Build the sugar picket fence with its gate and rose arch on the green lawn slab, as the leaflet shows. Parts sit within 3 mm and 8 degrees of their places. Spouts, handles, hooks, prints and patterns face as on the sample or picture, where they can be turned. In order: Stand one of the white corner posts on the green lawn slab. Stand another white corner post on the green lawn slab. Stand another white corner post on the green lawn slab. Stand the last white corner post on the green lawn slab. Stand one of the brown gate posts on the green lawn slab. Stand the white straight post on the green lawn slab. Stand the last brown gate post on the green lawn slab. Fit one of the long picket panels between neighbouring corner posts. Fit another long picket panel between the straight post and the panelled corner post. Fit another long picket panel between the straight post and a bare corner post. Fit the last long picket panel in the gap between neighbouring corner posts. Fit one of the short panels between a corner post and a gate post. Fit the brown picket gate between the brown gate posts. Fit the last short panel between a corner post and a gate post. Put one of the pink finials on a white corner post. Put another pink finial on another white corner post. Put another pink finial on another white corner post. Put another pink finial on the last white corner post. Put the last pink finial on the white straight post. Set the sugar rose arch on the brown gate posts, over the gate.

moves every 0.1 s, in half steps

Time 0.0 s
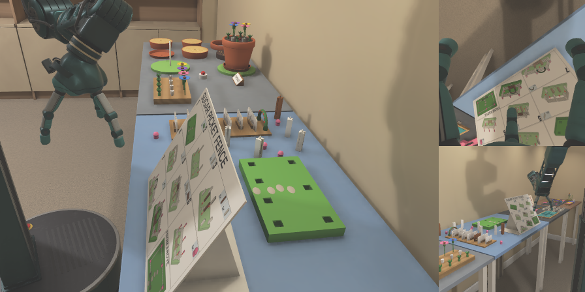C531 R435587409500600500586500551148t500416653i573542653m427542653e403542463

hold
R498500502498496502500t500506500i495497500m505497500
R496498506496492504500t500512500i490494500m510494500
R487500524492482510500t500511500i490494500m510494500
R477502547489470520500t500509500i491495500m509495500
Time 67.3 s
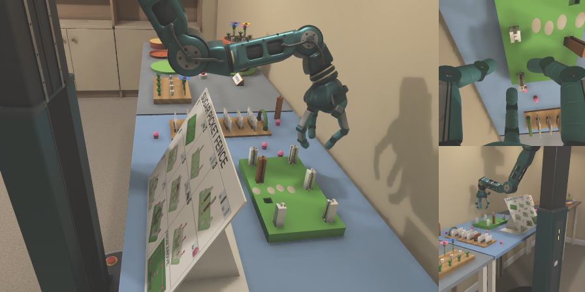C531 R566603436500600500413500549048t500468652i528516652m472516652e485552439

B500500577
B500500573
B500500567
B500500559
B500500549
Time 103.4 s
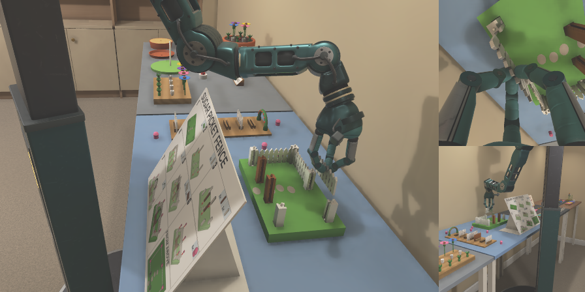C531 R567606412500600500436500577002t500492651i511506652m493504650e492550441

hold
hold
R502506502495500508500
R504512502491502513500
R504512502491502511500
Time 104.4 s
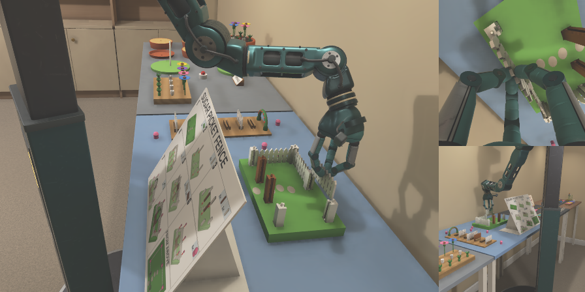C531 R568610412492600494437500577002t500492651i511506652m493504650e496548442

R500506502502500500500
R500510500
R500518498504500500500
R500524498506500501500
R500528498
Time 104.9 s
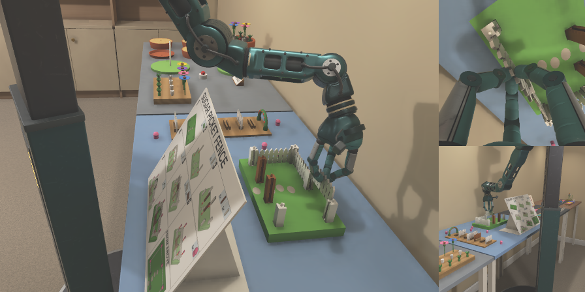C531 R568614413492600497437497577002t500492651i511506652m493504650e497547441

R500532498
R500532500
R500530500
R500522500
R500516500
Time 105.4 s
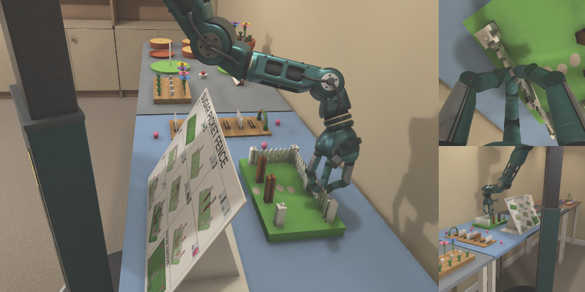C531 R568622412492600497437497577002t500492651i511506652m493504650e499545440

R500510500
R500508500
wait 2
Rt500505497i490494494m507496496
Rt500502499i496498498m502499499
Rt500499500i501500500m499500500
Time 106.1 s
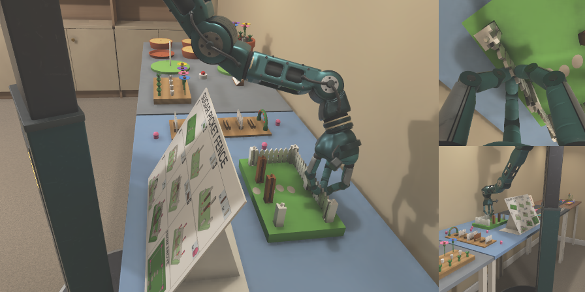C531 R568623412492600497437497577002t500492651i511506652m493504650e500545440

R500500500t500499500m499501500
R500494500t500498500i501501500m498501500
R498486502t500497500i502501500m498501500
R496470506t500493500i505503499m494503500
R493456511500496500500t500487501i509505499m489507501
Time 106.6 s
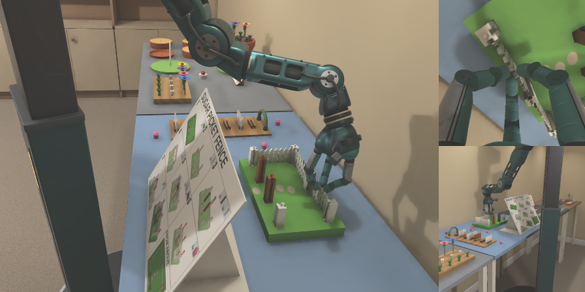C531 R567618413492600497437497577013t500486651i515509652m489506650e498546441

R482452529500492500500t500488501i508505500m489506502
R468458547500486500500m491505502
R456474569502480498500t500496501
R447488584502476498500
R438496595502472500500
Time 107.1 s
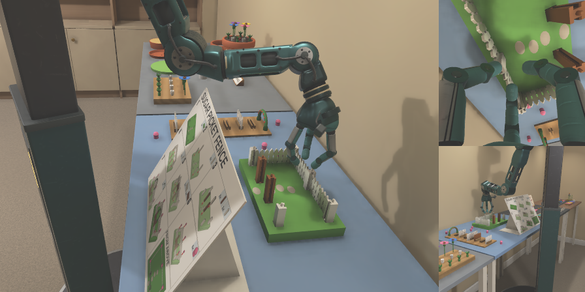C531 R557611429494600497425498566033t500475652i522513652m479512652e484555447

R433498601502470500500
R433502603502470498500
R435502603502470498500
R435500603502470500500
R433500603504468500500
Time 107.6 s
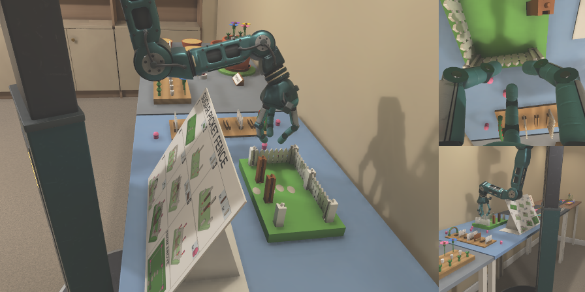C531 R541611453496600496411499545033t500475653i522513652m479512652e463561453

R433502603504468498500
R433502603504470498500
R433500603504470500500
R435500603504470500500
R435502605504470500500
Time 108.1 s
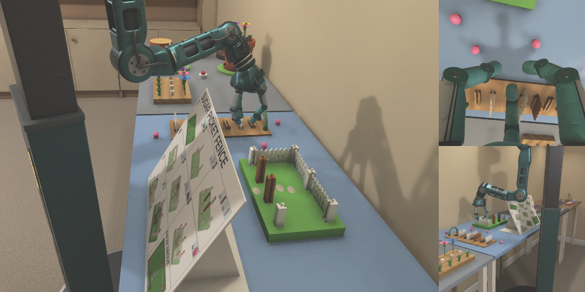C531 R522611483499600497401499515033t500475653i522513652m479512652e451562451

R435502605504470500500
R435504603504470500500
R437510599504470500500
R444522592504472500500
R451532582504476500500
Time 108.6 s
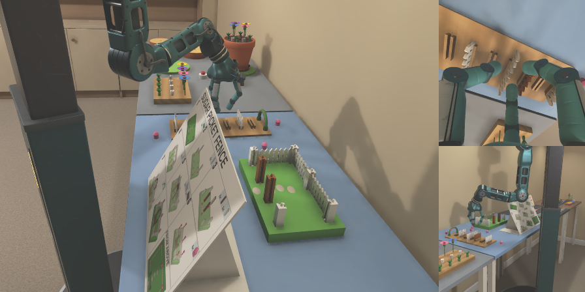C531 R506614508500600499401500489034t500475653i522513652m479512652e451562452

R463538563502482500500
R474538544502488502500
R488528521
R495516508502498500500
R500508502
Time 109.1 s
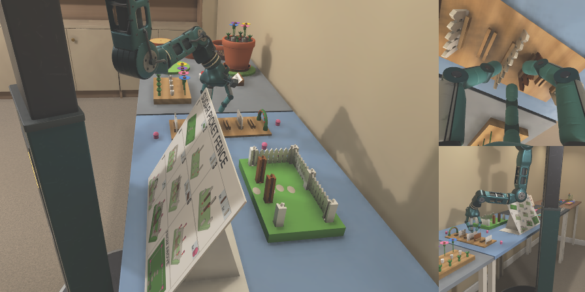C531 R501621516500600500402500481034t500475653i522513652m479512652e452562455

hold
hold
hold
R500510498t500505500i496498500m504498500
R500520498
R502526498t500505500i496498500m504497500
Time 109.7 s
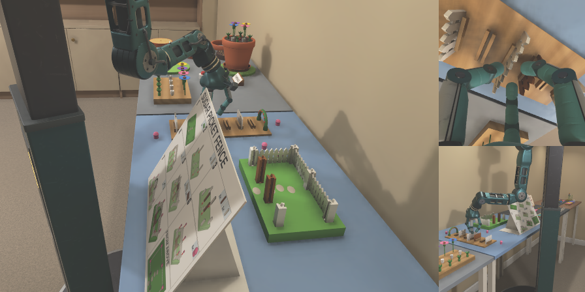C531 R501624516500600500402500481026t500479653i519511652m481511652e452562455

R502524500t500505500i496498500m504497500
R500518500t500505500i496498500m504497500
R500512500t500505500i496498500m504497500
Rt500505500i496497500m505497500
Rt500505500i496497500m505497500
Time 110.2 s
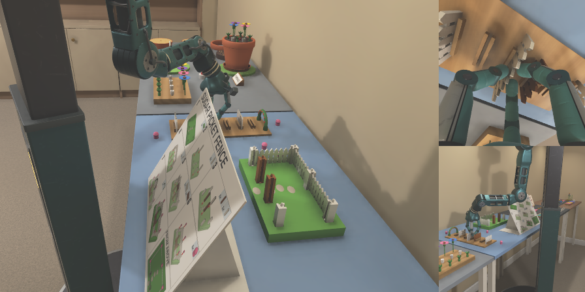C531 R501627516500600500402500481013t500486653i514508653m487507653e452562455

Rt500504500i496497500m505497500
Rt500501500m501499500
R498494498t500506497i493496496m508496496
R500486498t500511494i487493492m514492491
R502470496500502500500t500512493i487493491m514492490
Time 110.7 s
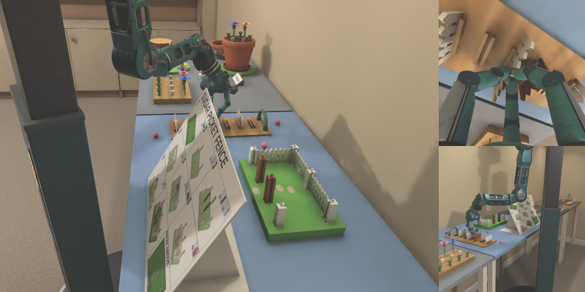C531 R501625516500600500402500481003t500488653i508505650m492504651e452562455

R505454488500504500500t500512494i489494493m512493492
R511436471500510500500i491495495m511494494
R520424454500518500500t500515493i488493493m513492492
R530422430500526500500t500515492i488493492
R539426415500532500500i488493492
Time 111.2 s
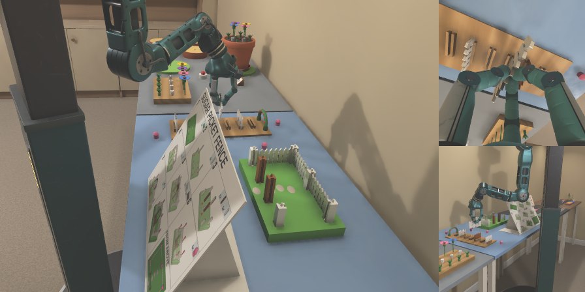C531 R506607504500600501400500497002t500488653i507504650m493504651e450562451

R544440401498538500500t500513493i490494493m512493492
R547454394498542502500i491495494m511494493
R547474392498542502500t500512494i491495495m510494494
R547488392498542500500i492495495
R547498392498542498500m509494494
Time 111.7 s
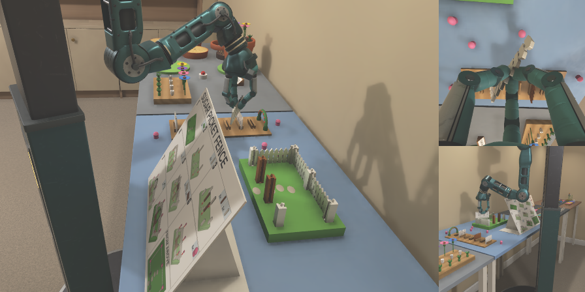C531 R518599476499600501406499533002t500488653i507504650m493504651e448562449

R549500390498542498500i492495495
R551500390498542500500t500511494i493495495
R551500390498542500500m509495495
R549502390498542500500
R549502390498542500500
